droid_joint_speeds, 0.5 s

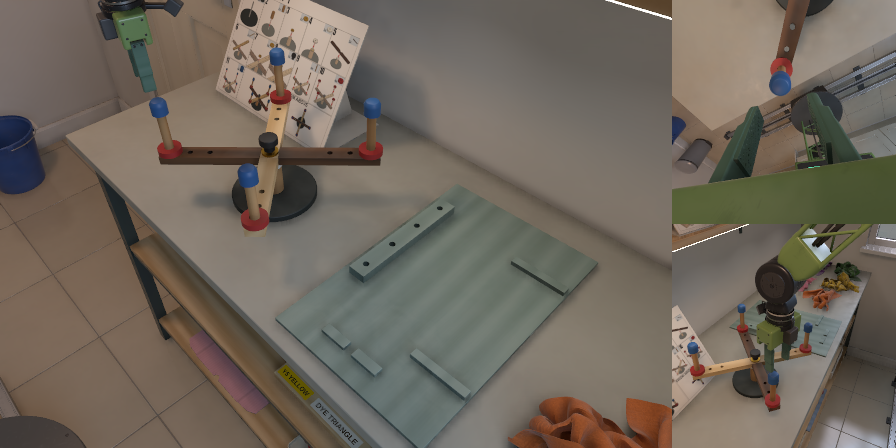R joints -17 19 121 0 40 15, 630 180 272, 1 0 -100, 4 -100 0, 53. Torso joints 666. Base. Camera 562 -791 773, 30 66 -69, 90 -43 -2

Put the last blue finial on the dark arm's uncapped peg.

[0.00, -0.11, 0.04, 0.00, 0.07, 0.00, 0.23, 0.000, 0.000, 0.000, 0.000]
